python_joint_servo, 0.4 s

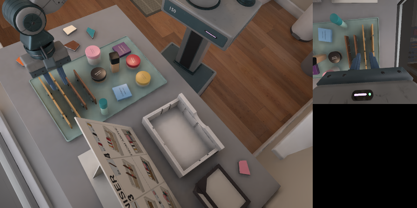R joints 21 63 22 51 -8 67 96, 746 -103 113, 6 20 -98, 97 -24 1, 26. Torso joints 530. Camera 904 291 721, -44 -18 -88, -60 78 14
arm.servo_j([0.373, 1.092, 0.383, 0.897, -0.139, 1.166, 1.674])
arm.gripper.move(0.026)
torso.move(0.530)

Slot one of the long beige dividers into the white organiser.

arm.servo_j([0.374, 1.103, 0.379, 0.910, -0.139, 1.138, 1.672])
